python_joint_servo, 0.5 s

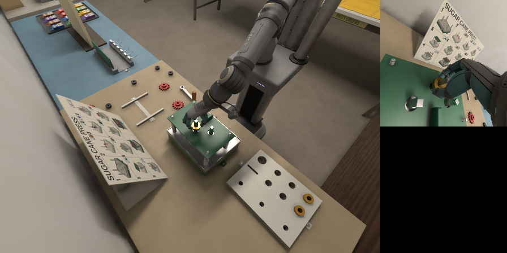R joints -33 38 -21 89 -29 35 75, 587 84 190, 0 0 -100, 82 -57 0, 25, tips 13 18 104, 18 56 105, 3 56 105. Torso joints 576. Base. Camera 846 324 718, -38 -40 -83, -71 70 -1
arm.servo_j([-0.582, 0.657, -0.374, 1.561, -0.505, 0.619, 1.302])
arm.gripper.move(0.025)
arm.move_thumb(0.013, 0.018, 0.104)
arm.move_index(0.018, 0.056, 0.105)
arm.move_middle(0.003, 0.056, 0.105)
torso.move(0.576)
base.move(0.000, 0.000, 0.000)

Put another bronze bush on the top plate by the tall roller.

arm.servo_j([-0.582, 0.669, -0.376, 1.561, -0.506, 0.608, 1.308])
arm.gripper.move(0.011)
arm.move_thumb(0.014, 0.034, 0.100)
arm.move_index(0.017, 0.046, 0.102)
arm.move_middle(0.004, 0.049, 0.102)
